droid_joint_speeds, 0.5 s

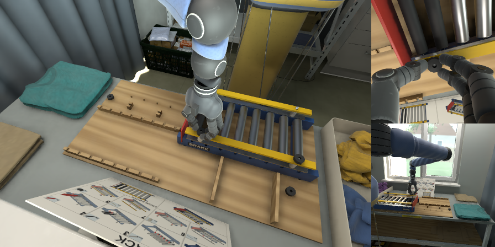R joints 90 43 -105 101 -75 -4 81, 752 -261 137, 0 0 -100, 39 92 0, 19, tips 0 -21 177, 15 20 178, -15 20 178. Torso joints 822. Base. Camera 1105 -225 653, -57 -14 -81, -25 97 0

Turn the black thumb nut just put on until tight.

[-0.10, 0.01, 0.13, -0.02, -0.08, -0.05, 1.76, 0.97, 0.000, 0.000, 0.000, 0.000, 0.000, 0.000, 0.000, 0.002, 0.002, 0.008, 0.000, 0.000, 0.000]
